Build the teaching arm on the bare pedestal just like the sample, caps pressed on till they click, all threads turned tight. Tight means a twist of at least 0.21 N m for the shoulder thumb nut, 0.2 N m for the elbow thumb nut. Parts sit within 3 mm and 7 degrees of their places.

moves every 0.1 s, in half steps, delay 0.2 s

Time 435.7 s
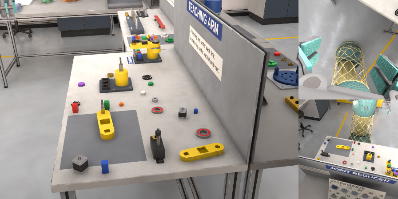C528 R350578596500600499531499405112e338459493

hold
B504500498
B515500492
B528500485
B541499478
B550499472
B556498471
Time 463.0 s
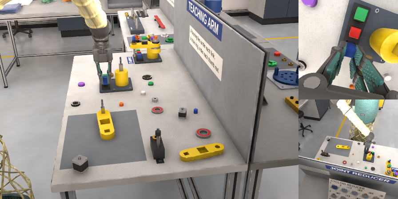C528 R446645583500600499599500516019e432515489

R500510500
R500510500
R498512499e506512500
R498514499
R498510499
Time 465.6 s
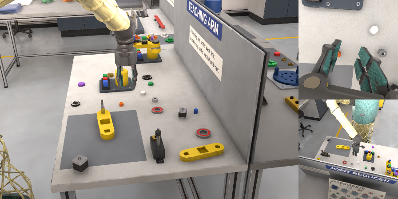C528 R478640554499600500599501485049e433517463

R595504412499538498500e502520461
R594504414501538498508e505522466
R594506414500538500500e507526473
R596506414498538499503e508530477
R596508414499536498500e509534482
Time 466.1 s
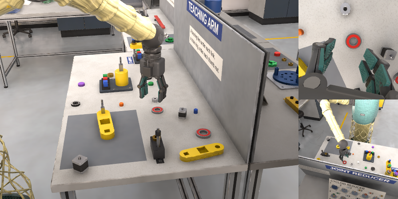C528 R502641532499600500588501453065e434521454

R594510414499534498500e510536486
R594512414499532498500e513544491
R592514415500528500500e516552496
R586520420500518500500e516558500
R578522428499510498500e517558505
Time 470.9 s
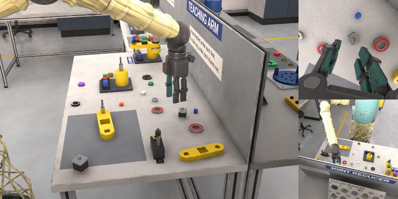C528 R521636524500600500540500408042e436524459

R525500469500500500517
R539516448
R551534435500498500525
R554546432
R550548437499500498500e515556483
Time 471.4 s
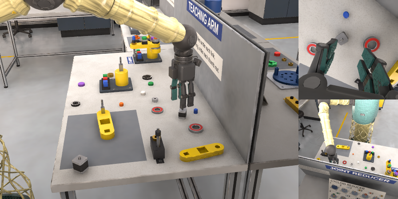C528 R529639514499600500541500409068e437530456

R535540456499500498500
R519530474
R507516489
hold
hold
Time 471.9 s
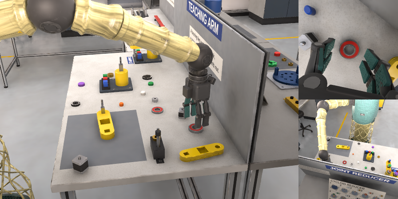C528 R538650503499600500541500409068e440541454

hold
hold
hold
R500498500
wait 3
R500516500
R501530498
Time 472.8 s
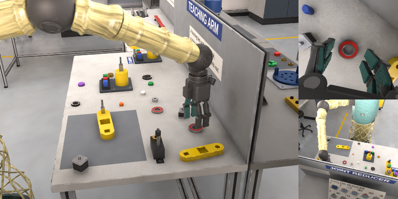C528 R538649503500600500541500409068e440540454

R500534500
R499528502
R499516502
hold
hold
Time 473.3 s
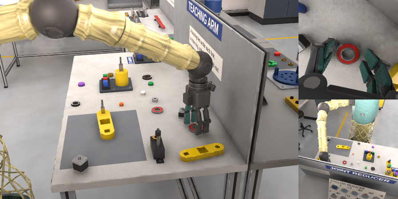C528 R538656503500600500541500409068e441545455

hold
R498498499500500500476
hold
hold
hold
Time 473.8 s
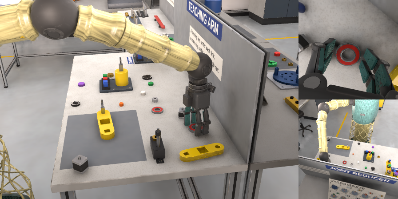C528 R538656503500600500541500409052e441544455

R499498502
R499490502
R496476505
R484448521500502500500
R468426541500506500500e485442500
R449422567500514500500e482430512
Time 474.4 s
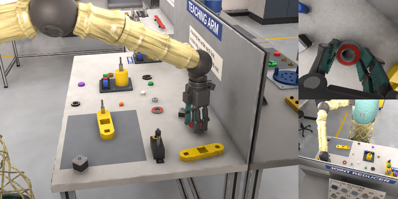C528 R536651504500600500540500409052e440540455

R433432585499520502500e479426525
R426442596499522502500e480428536
R426450598499526502500e478432542
R423456599502528501500e478436550
R423458599502528501500e475440553
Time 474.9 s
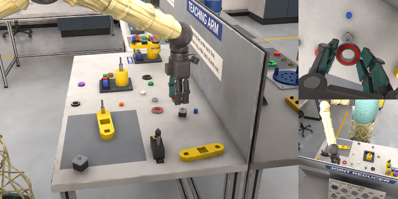C528 R519634527500600499523499403052e434520462

R421460601499530502500e474444559
R420464603499530502500
R420468603501530502500
R421468601502530501500e469454568
R423470601500528500500e468460570
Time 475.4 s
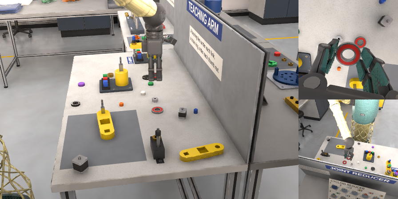C528 R499624552500600499497499400052e428507475

R421472601499526502500
R420476605501524502500
R420480605502522501500e462472577
R421486601500518500500e465480573
R428496590500512500500
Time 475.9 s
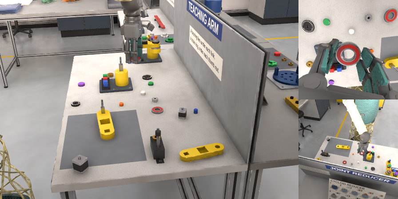C528 R475617583500600500470500405052e416494501

R446510568
R468524543
R486540519
R497550503
R500538500
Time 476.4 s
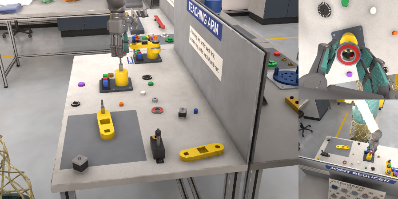C528 R463622599500600499465499406052e412494515

R500520500
hold
hold
R500498500
hold
hold
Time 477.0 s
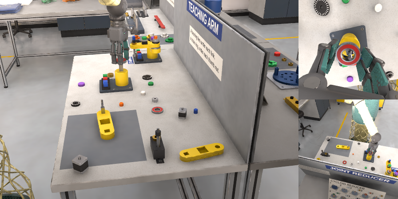C528 R463628599500600500465500406052e413497517

R499502498
R497506495e505504495
R497510495
R499510498
R500510500
R500510500
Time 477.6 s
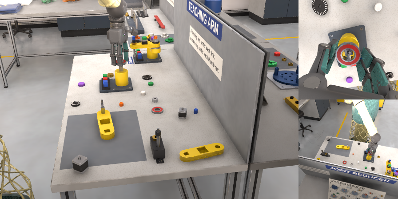C528 R463629598500600500465500406052e414497516

R500510500
R500510500
R500510500
R498510499
R498510499
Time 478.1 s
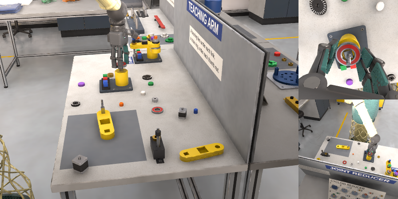C528 R463632598500600500465500406052e415499517

R500510500
R500510500
R500508500
R500508500
R499510502
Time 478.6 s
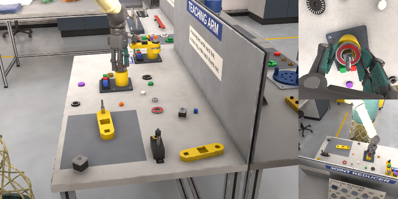C528 R463636598500600500465500406052e416501518

R499510502
R500506500
hold
hold
R498502499500502500510
R498502499500502500509
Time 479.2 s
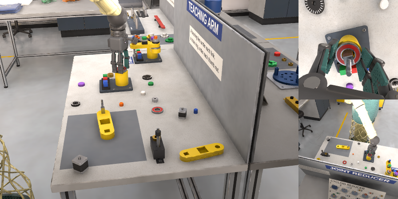C528 R463638598500600500465500406052e416502519

hold
hold
hold
hold
hold
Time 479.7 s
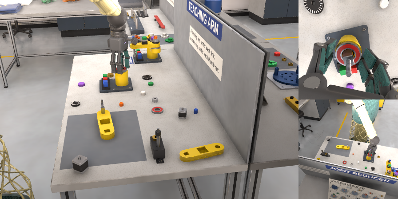C528 R462638598500600500464499407062e416502519

hold
R500486500
R500470500e497488487
R501448498
R500432494
R497426474500506500500
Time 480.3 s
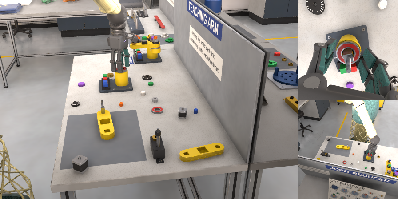C528 R463634598500600500464499407061e415499517

R495430451500514500500e476448452
R495452418500522500500e478448438
R495476391499528502500e479450432
R493498380499534502500e480456436
R493514380499538502500e482464443
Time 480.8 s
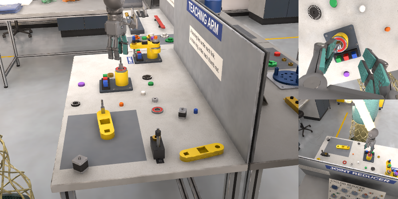C528 R462617584500600500453500412061e408484503

R493526380498540501500e485472450
R494532378498540499503e485478456
R493536380500542500500e488482461
R493538382499542502500e493488465
R494542384498540501500e498494468
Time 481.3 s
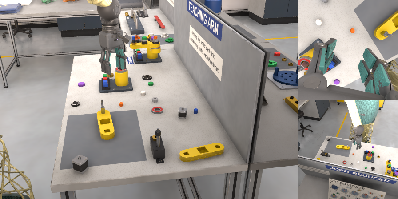C528 R460623550500600500424500435064e404477489

R494546384498538499500e504500470
R494548384498534499500e508504469
R493550388498530499500
R495552397500522500500
R495550412499514502500
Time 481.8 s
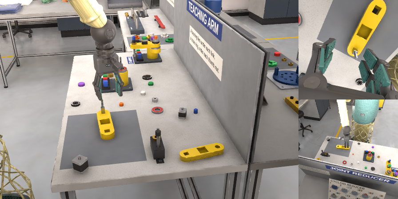C528 R458635518500600500406500467064e405477479

R497540441
R498528470498502499500
R499514489
hold
R499500502
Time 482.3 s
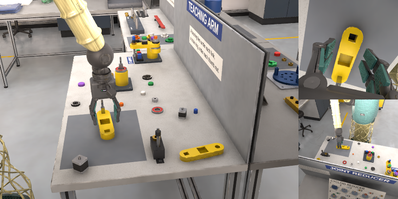C528 R457646501499600501403499476064e410481473

hold
hold
hold
R500508500
R500520500
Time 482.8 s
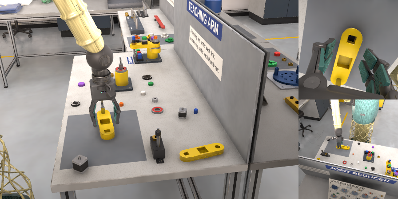C528 R457646500499600500403499476064e410482474

R500532500498498499500e518520511
R498536501
R499528502
R500518500
hold
